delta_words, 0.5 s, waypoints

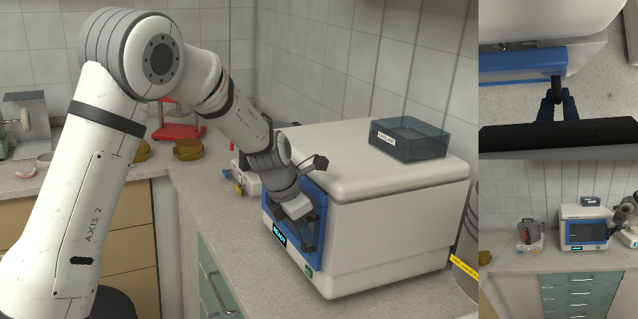R 145 524 785, 39 91 15, 37 0 -93, 12. Camera 703, 1 41 91, 100 -1 0

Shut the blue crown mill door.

R right 1 tipaway 0 open 34
